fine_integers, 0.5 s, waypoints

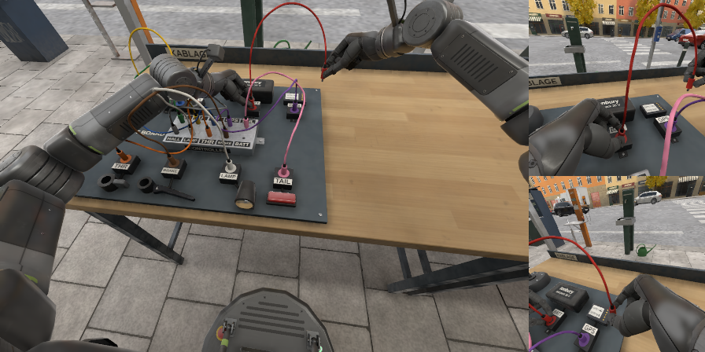R 708 -81 130, -6 66 -74, 100 8 0, 1, tips 14 35 124, 16 58 126, 7 44 66, -10 42 58, -21 41 53. L 654 125 58, 11 -62 -78, -99 -6 -8, 0, tips 14 -37 124, 19 -58 126, 6 -45 63, -10 -43 56, -22 -42 51. Base. Camera 150 10 418, 56 9 -82, 12 -99 -2
70754,-8072,12984,-17088,-18597,-6524,127,1407,3489,12397,1595,5821,12564,681,4409,6556,-1007,4205,5847,-2131,4085,5299,65395,12547,5753,18990,-18326,7527,0,1411,-3749,12398,1893,-5811,12605,630,-4467,6316,-981,-4268,5640,-2173,-4180,5102,0,0,0

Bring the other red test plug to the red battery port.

70804,-8073,12962,-17115,-18594,-6591,0,1575,4222,12193,1684,5137,12364,678,4412,6571,-1019,4200,5840,-2082,4088,5312,65345,12580,4628,19032,-18304,7388,0,1605,-6039,11494,1965,-3441,11578,625,-4471,6338,-1004,-4191,5779,-2134,-4176,5148,22,-38,-2
